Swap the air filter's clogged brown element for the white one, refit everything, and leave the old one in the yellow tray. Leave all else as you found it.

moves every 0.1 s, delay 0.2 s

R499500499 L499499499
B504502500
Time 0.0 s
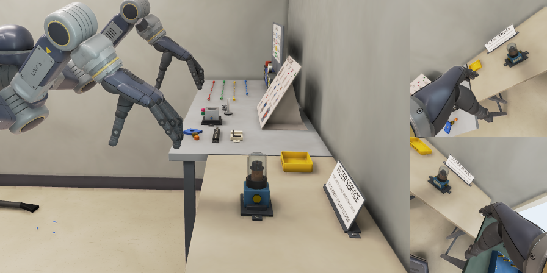C516 R470558442500600500600500501096t515488623i521606624m504606625r487607622l472604602e398551480 L480551551500600500400500499096t515512623i521394624m504394625r487393622l472396602e403548584

B515507500
B528514500
R504501501 B539520500
B546523500
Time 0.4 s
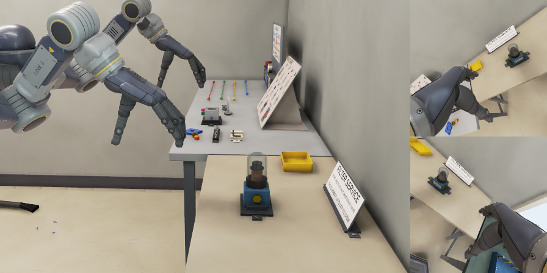C516 R474558444500600500600500501096t515488623i521606624m504606625r487607622l472604602e403551483 L485550554501600500400501499096t515512623i521394624m504394625r487393622l472396602e409548587

B547523500
B542521499
B532516499
B519509500
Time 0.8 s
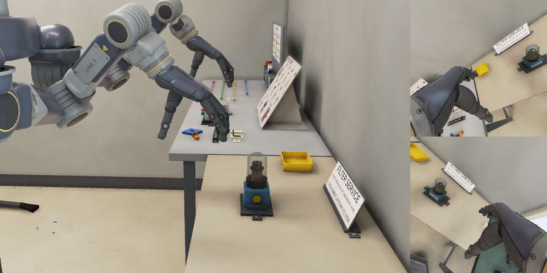C516 R498559457499600499600501501096t515488623i521606624m504606625r487607622l472604602e423551493 L509552566499600499400499499096t515512623i521394624m504394625r487393622l472396602e428548597

hold
hold
hold
hold
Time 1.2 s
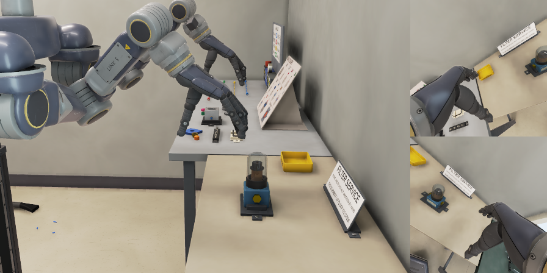C516 R500558457500600500600500501096t515488623i521606624m504606625r487607622l472604602e428551495 L510551566500600500400500499096t515512623i521394624m504394625r487393622l472396602e433548599

hold
hold
hold
hold
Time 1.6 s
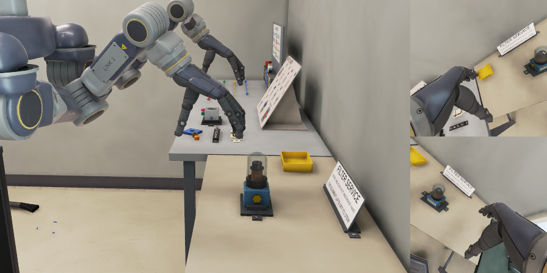C516 R500558458499600499600501501096t515488623i521606624m504606625r487607622l472604602e428551495 L511552567500600500400500499096t515512623i521394624m504394625r487393622l472396602e433548599

hold
hold
hold
Ri501500500r500495501
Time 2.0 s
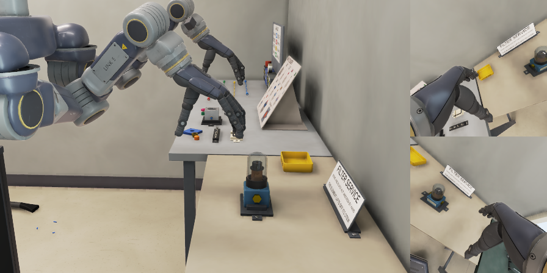C516 R500558457500600500600500501096t515488623i521606624m504606625r487607622l472604602e428551495 L510551567500600500400500499096t515512623i521394624m504394625r487393622l472396602e433548599

Rm501500500r500472499l501485506
Ri502500500m502500500r501441477l505454502
Rr502443452l507438477
Rr504470449l505456453
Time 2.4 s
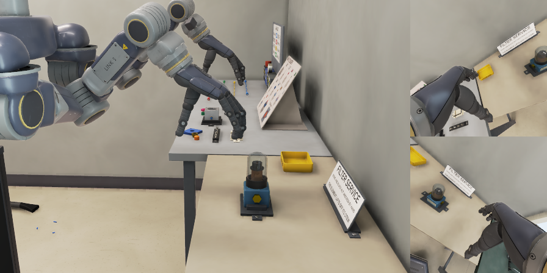C516 R500558457500600500600500501096t515488623i522605624m505606625r486570618l474582609e428551495 L511551567500600500400500499096t515512623i521394624m504394625r487393622l472396602e433548599

Rl502485461
Rl501500480
hold
R500501501500501500500t500506501i500490501m500493500r500500499l501500497 L499501499500501500500
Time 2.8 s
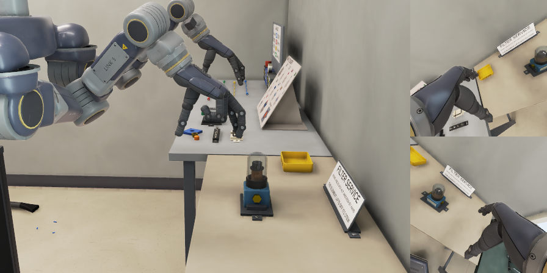C516 R500558457500600500600500501096t515488623i523606624m506606625r490540567l478539561e428551495 L511551567500600500400500499096t515512623i521394624m504394625r487393622l472396602e433548599

R503503505500505499500t500512501i500485501m500488500 L500506501500504500500
R507505511501509499500t500512501i500487500m500488500 L502512503500507500500
R511508517501513500500t500511500i501496500m500489500 L503518505500511499500
R513510521500516500500t500505500i501497500m500495500 L504523506500513499500
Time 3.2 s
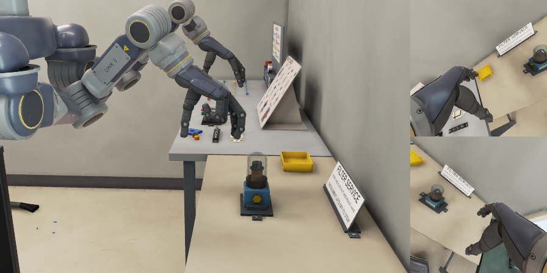C516 R502559460500600500600500494079t515499624i523591625m506595625r490540566l479539560e426554495 L511554567500600500400500505096t515512623i521394624m504394625r487393622l472396602e432551599

R514511522500517500500m500499500 L505526507500515500500
R514511523500517500500t500512500i499492500m500495499r500500498l500500498 L505527508501515500500
R514511523500518499500t500504500i499498500m500498500r500499500l500500499 L505526507501515500500e496515496
R514510522500518499500t500499500i500502500r500500501l500500501 L504523506500513500500
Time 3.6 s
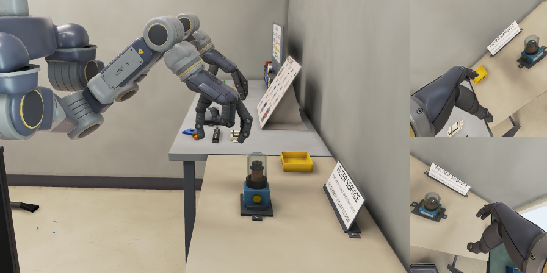C516 R508564470500600500595500469066t515507624i524587625m506589625r490540565l479539559e424560493 L514565571500600500403500526096t515512623i521394624m504394625r487393622l472396602e430560597

R514510522501518500500r500500501l500500501 L502516504500510500500
R515511522501518500500 L501510502500507500500
R515511523501517499500 L500504500
R514510523501517499500e514492500
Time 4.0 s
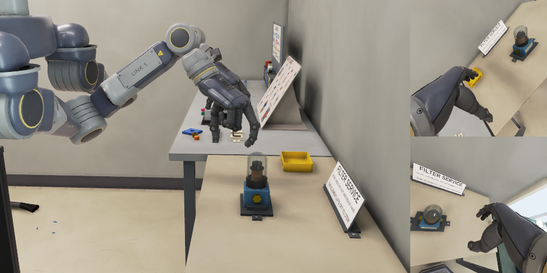C516 R515569480500600500583500445067t515506624i524588625m506588625r490540566l479539560e428561492 L515573573500600500409500541096t515512623i521394624m504394625r487393622l472396602e430564596

R514510523501517500500e517487500
R514510522500518500500
R515511522500518500500
R515511523501517500500
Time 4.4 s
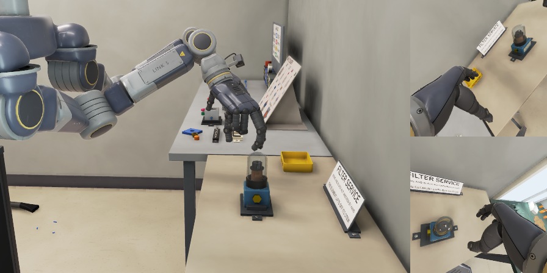C516 R523575492500600499564499423067t515506624i524588625m506588625r490540566l479539560e435557492 L515574573500600500409500542096t515512623i521394624m504394625r487393622l472396602e429564596

R514510523501517500500
R512509521501516500500 L499499499
R510507516501512499500
R506505510501508499500
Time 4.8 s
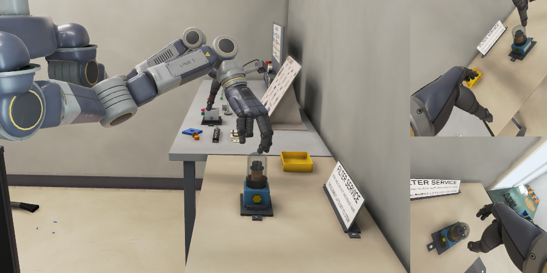C516 R529579501500600499545500411067t515506624i524588625m506588625r490540566l479539560e449548488 L516574573500600500409500542096t515512623i521394624m504394625r487393622l472396602e429564596

R501502504
hold
R498499499500500500500
hold
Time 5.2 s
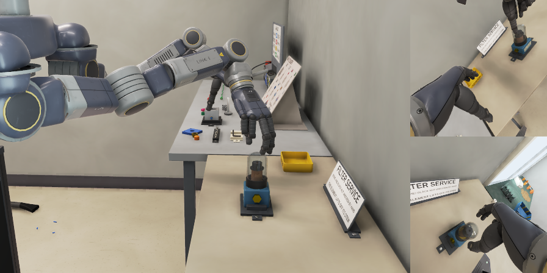C516 R531580504500600500538500408067t515506624i524588625m506588625r490540566l479539560e455543486 L515574573500600500409500542096t515512623i521394624m504394625r487393622l472396602e429564596

hold
hold
hold
R497499497 L498498498
hold
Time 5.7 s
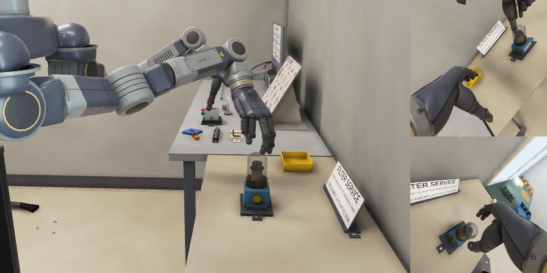C516 R531580504500600500538499408067t515506624i524588625m506588625r490540566l479539560e455543485 L516574573500600500409500542096t515512623i521394624m504394625r487393622l472396602e429564596

hold
hold
R499507497t500502500i500498500m501498500
R500515497t500506500i500497500
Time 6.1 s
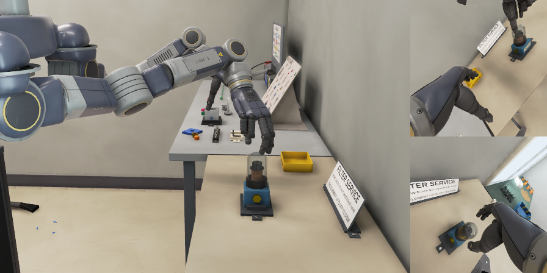C516 R530580503500600500538499408067t515506624i524588625m506588625r490540566l479539560e455543486 L515573573500600500409500541096t515512623i521394624m504394625r487393622l472396602e429564596

R499521498t501521499i499490500m500490499r500500498l500500498
R499523498t500501500i500499500m500499500r499500500l501500500
R499521498t501516497i500490499m500490498r500500499l501500499
R499517497t500494500i500501500m500501500r500500501l500500501
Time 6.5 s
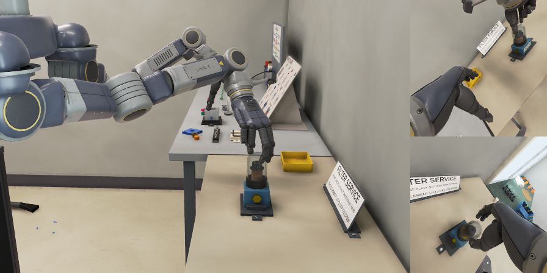C516 R531590503500600499539499408052t515515624i523582625m506582625r490540565l479539559e454548485 L515573573500600500409500542096t515512623i521394624m504394625r487393622l472396602e429564596

R499509498i500501500
R499504497t500492500i500504500m500504501l500500501
Rt500497500
Rt500505500i500496500m500496500
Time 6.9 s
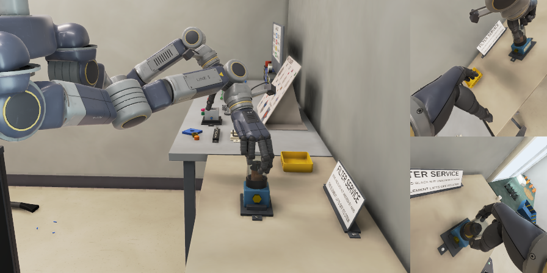C516 R531594503500600500538499408057t515510624i524582625m506582625r490540566l478539560e454551485 L515573573500600500409500542096t515512623i521394624m504394625r487393622l472396602e429564596

Rt500513500i500488500m500488500
Rt500513500i500488500m500488500
Rt500501500i500499500m500499500
Rt501517497i499494499m500496498r500500498l500500499
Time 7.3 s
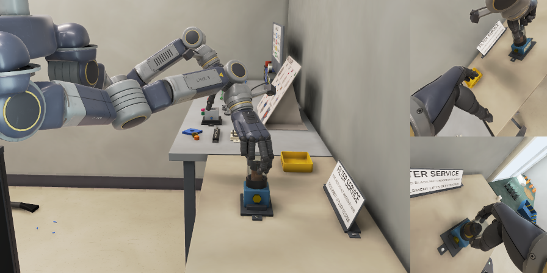C516 R531593503500600499538499408045t515515625i524576626m506575626r490540566l479539560e454551485 L515573573500600500409500542096t515512623i521394624m504394625r487393622l472396602e429564596

Rt503534490i498485497m499487495r500500497l501500497
R499499499500499500500t505545483i498478494m499481493r500500497
R499499498501491500500r500500497l501501497
R499499498501481500500t505545482i498474493m500477492r500500497e475516510
R499499499500469500500m500478492r500500497l500500498
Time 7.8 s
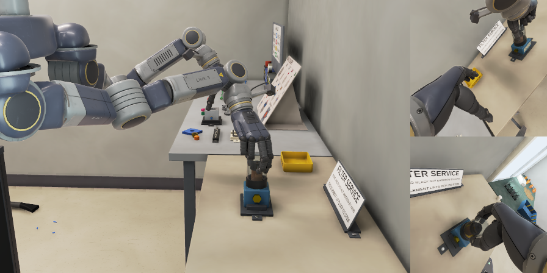C516 R531593503500600500540500409041t515519624i523576625m506575625r490540563l479539557e452552486 L515573573500600500409500541096t515512623i521394624m504394625r487393622l472396602e429564596

R500499499500459499500r500500497l500500498
R500499500500454499500t498546481m500480493l500500498
R500499500500451499500t497546481m500481493r500501497l500501498e471519502
R499499500500449499500e484520496
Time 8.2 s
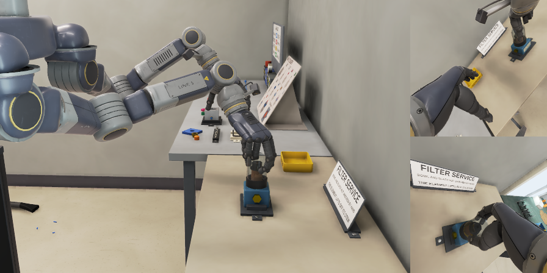C516 R530593502500600500578501438041t520519625i524576625m505573625r490540559l479540554e437563489 L515573573500600500409500542096t515512623i521394624m504394625r487393622l472396602e430564596

R499499499500448499500e502530485
R498499498500447499500m500478492r500501499l500501499e516528481
R498499498500445500500
R498499498500444500500t504531491i498483496m500485495
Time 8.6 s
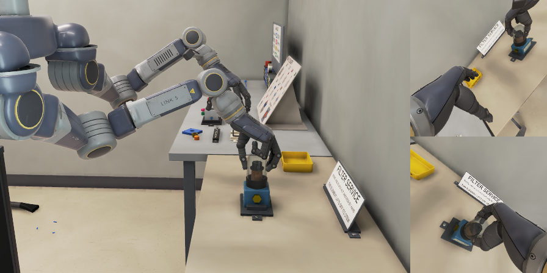C516 R531593503500600500600500509041t513519624i525575625m506575625r490541557l478541552e436574485 L515574573500600500409500542096t515512623i521394624m504394625r487393622l472396602e429564596

R498498499500444500500t501507499i499496499m500496499l500499500
R498499499500444500500t500499500i500501500m499500500r500499500l500499501e541484488
R498499499500444500500t500498500i500501500m499501500
R498499498500445501500
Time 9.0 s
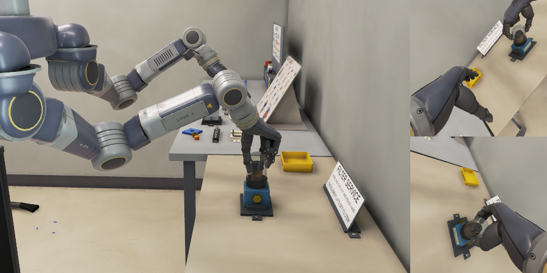C516 R531593503500600500561500579043t513518624i524576625m506576625r490541557l478541552e449571480 L515573573500600500409500541096t515512623i521394624m504394625r487393622l472396602e429564596

R498499498500448501500t502507500i499498500m501498500r500500509l501499507
R498499498501452500500t502511499i499496500m501496499r500499504l501498503
R498499498501462500500t500503500i500498500m500498500r499500500l500501500
R498499498500474500500t498498500i501501500m499501500r500500497l500500498
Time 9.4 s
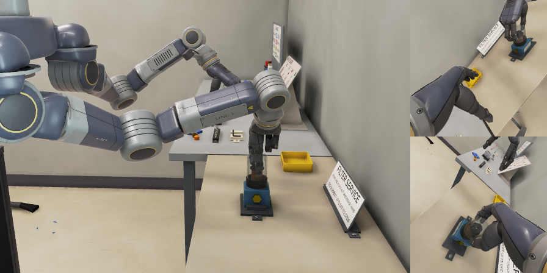C516 R531593503500600500486500599045t514517625i524577626m506577626r491540562l478539556e468561470 L515573573500600500409500541096t515512623i521394624m504394625r487393622l472396602e429564596

R498499498500493500500t498496500i500503500m499502500l500500498
R498499498500511500500t499495500i500504500m500504500r500500498l500500498e491506508
R498499499500529500500t500494500i500505500m500504500
R499500499500542500500i500503500r500500499l500501500
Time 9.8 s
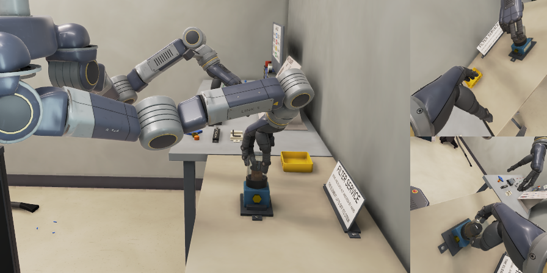C516 R531593503500600500461500592049t513515625i525579626m505579626r490540559l478539554e471558468 L515573573500600500409500542096t515512623i521394624m504394625r487393622l472396602e429564596

R499500499500548500500t501498500m501502500r500500502l501499502e462526522
R498500499500550500500t501500500i499500500r500501505l501498503
R498499499500550500500t501501500l501498503e460518518
R499499499500550500500r500500504l500500502
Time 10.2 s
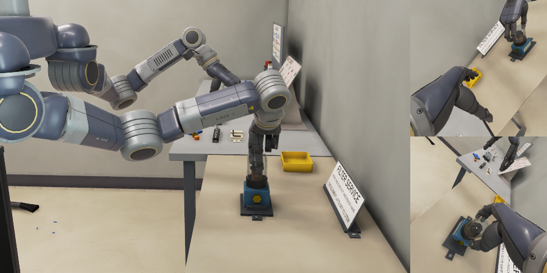C516 R531593503500600500522500598057t514510625i524583626m505582626r490540560l478539554e455569478 L515573573500600500409500542096t515512623i521394624m504394625r487393622l472396602e429564596

R499499499500550500500l500500502
R499500499500550500500r500500502e470507510
R499499499500550500500t501500500r500500502l501500502
R499499500499550500500
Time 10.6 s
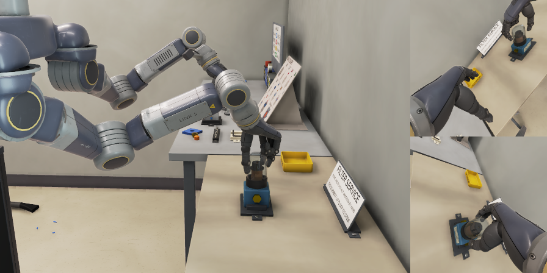C516 R530593503499600501583500556057t514511625i524583626m506583626r490540564l478538557e440575483 L515573573500600500409500542096t515512623i521394624m504394625r487393622l472396602e429564596

R500499500499550500500l500501501
R500499500499550500500t500502500i500498500m500497500l500501501
R499499500500551500500t500504500i500496500m500494500
R499499499500550500500i500496500
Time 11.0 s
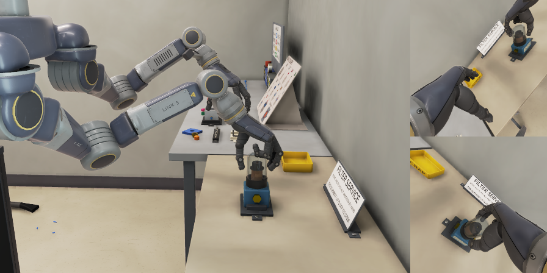C516 R530593503500600500599501484057t515511625i524583626m506583626r490540566l479539559e436572486 L515573573500600500409500542096t515512623i521394624m504394625r487393622l472396602e430564596

R500499498500540499500t500504500i500495500m500494500
R500499498500527499500t500504500i500495500m500499500
R499499498500509500500t500504500
R498499499500490500500t501512498i499494499m500493498r500500499l500500499e493504502
